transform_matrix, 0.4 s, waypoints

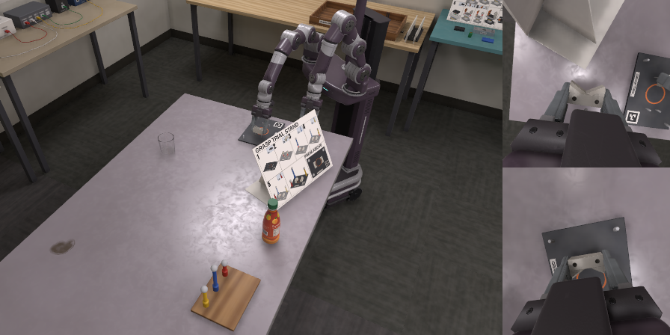R 573 83 57, 28 20 -94, 60 -80 1, 55. L 384 241 141, 28 20 -94, 60 -80 1, 55. Base. Camera 1452 1577 1341, -36 -65 -67, -88 48 1
right matrix: 0.748 0.603 0.277 0.573 0.569 -0.797 0.200 0.083 0.342 0.008 -0.940 0.057; gripper: 0.055
left matrix: 0.752 0.599 0.276 0.384 0.564 -0.801 0.200 0.241 0.341 0.006 -0.940 0.141; gripper: 0.055
base: 0.000 0.000 0.000

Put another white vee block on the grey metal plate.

right matrix: 0.748 0.603 0.278 0.573 0.569 -0.798 0.200 0.083 0.342 0.008 -0.939 0.047; gripper: 0.045
left matrix: 0.752 0.599 0.276 0.384 0.565 -0.801 0.199 0.241 0.341 0.006 -0.940 0.141; gripper: 0.045
